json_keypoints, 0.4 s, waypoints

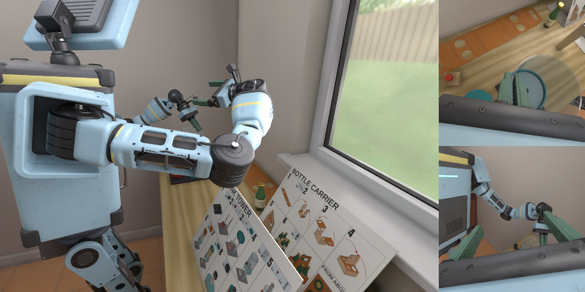R 416 -45 493, -44 89 -7, 81 43 40, 110. L 517 233 253, 34 -55 -77, -85 -53 0, 6. Base. Camera 35 -798 641, 47 79 -40, 86 -51 -1
{"right": {"points": [469.4, -152.4, 502.0, 363.9, -73.2, 467.1, 468.7, -17.1, 519.6]}, "left": {"points": [475.8, 298.1, 345.1, 506.0, 225.9, 253.2, 527.7, 239.5, 253.2]}, "base": [0.0, 0.0, 0.000]}

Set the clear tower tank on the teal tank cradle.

{"right": {"points": [469.2, -152.6, 502.6, 363.6, -73.3, 467.9, 468.4, -17.3, 520.5]}, "left": {"points": [476.3, 298.3, 335.2, 508.4, 227.4, 243.3, 525.3, 238.0, 243.2]}, "base": [-0.2, 0.6, 0.000]}
